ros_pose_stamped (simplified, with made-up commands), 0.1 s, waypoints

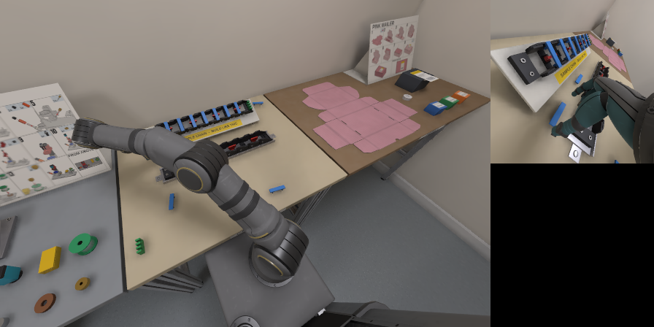R 523 209 904, 20 0 -98, 5 -100 1, 47, tips 13 -1 105, 13 79 106, 5 37 62. Base. Head -27 52. Camera 7 125 1375, 55 -29 -78, -46 -89 0
pose: {position: {x: 0.5232, y: 0.2089, z: 0.9039}, orientation: {x: 0.995, y: 0.025, z: 0.100, w: 0.001}}
gripper: {position: 0.0469}
thumb: {thumb_x: 0.0125, thumb_y: -0.0013, thumb_z: 0.1049}
index: {index_x: 0.0129, index_y: 0.0795, index_z: 0.1057}
middle: {middle_x: 0.0054, middle_y: 0.0370, middle_z: 0.0618}
base: {forward: 0.0000, left: 0.0000, turn_left: 0.000}
head: {pan: -0.477, tilt: 0.902}

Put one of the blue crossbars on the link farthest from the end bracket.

pose: {position: {x: 0.5251, y: 0.2181, z: 0.9029}, orientation: {x: 0.994, y: 0.026, z: 0.104, w: -0.001}}
gripper: {position: 0.0464}
thumb: {thumb_x: 0.0125, thumb_y: -0.0012, thumb_z: 0.1049}
index: {index_x: 0.0130, index_y: 0.0797, index_z: 0.1057}
middle: {middle_x: 0.0055, middle_y: 0.0369, middle_z: 0.0614}
base: {forward: 0.0005, left: 0.0000, turn_left: 0.001}
head: {pan: -0.473, tilt: 0.901}
